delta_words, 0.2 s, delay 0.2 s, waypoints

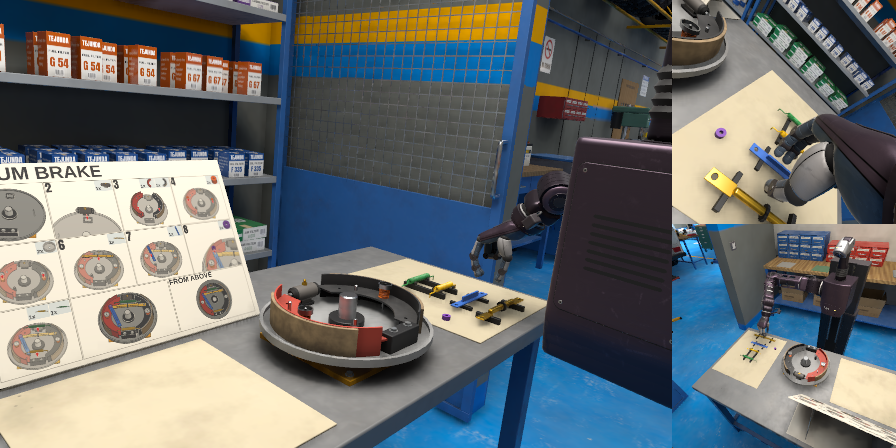R 324 290 980, 0 100 0, -73 0 68, 26, tips 12 20 105, 20 58 106, 5 59 105, -9 34 55, -18 33 50. Base. Camera 378, 2 22 98, 100 -8 0

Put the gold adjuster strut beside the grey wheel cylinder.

R right 53 down 19 away 25 tipaway 0t500500500i500500500m500500500l501500500 B500501500
